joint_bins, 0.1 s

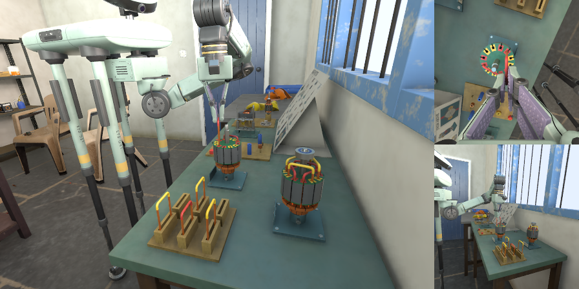R joints -31 109 63 108 62 109 -19, 582 -188 199, 1 1 -100, -93 -38 -1, 3. Torso joints 584. Base. Camera 822 -716 341, -40 84 -37, 91 41 -5

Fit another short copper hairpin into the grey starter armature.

126 129 132 131 128 122 129 0 128 128 128 128
